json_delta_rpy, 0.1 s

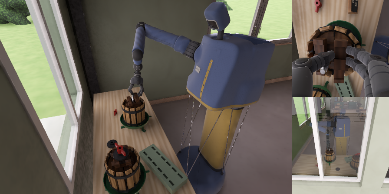R 571 -332 327, 13 -1 -99, -99 9 -13, 24, tips 0 -24 176, 15 22 178, -15 22 178. Base. Camera 890 893 1095, -27 -80 -54, -94 34 -4

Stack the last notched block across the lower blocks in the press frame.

{"arm": {"position": {"x": 0.2, "y": 3.6, "z": -5.1}, "rotation": {"roll": 0.0, "pitch": 0.0, "yaw": -0.5}, "grip": 0.06}}
